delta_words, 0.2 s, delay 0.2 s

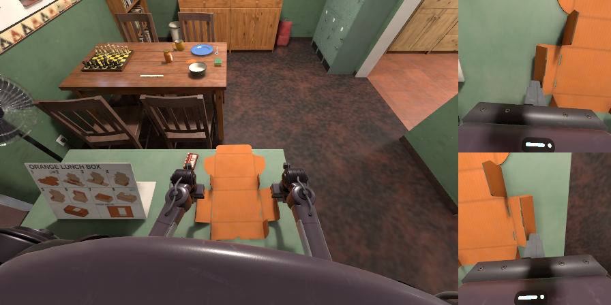R 225 746 261, 1 100 0, 100 -1 1, 0. L -155 745 257, 0 100 0, 100 0 1, 0. Base. Camera 850, 0 83 56, 100 0 0

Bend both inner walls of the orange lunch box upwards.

R left 92 up 9 near 1 tipaway 0 open 1 L right 92 up 10 away 1 tipaway 0 open 1 B500500500
